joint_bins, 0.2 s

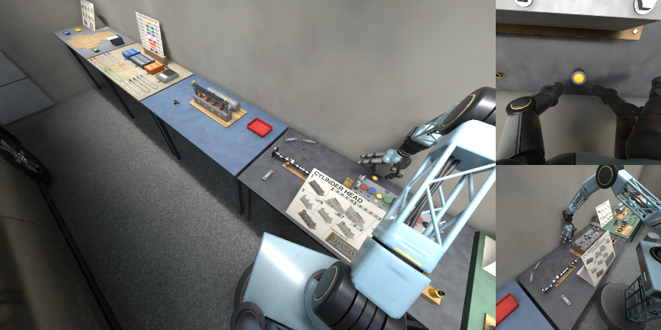R joints 21 57 -2 81 2 42 -92, 783 -292 86, -1 0 -100, 36 93 -1, 50, tips 0 -38 176, 30 125 157, 0 35 178, -30 124 157. Torso joints 637. Base. Camera 8 228 938, 54 20 -82, 35 -94 0

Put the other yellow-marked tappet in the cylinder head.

127 131 126 127 131 126 125 83 128 128 128 128 128 128 128 128 128 128 128 128 128 128 128 128
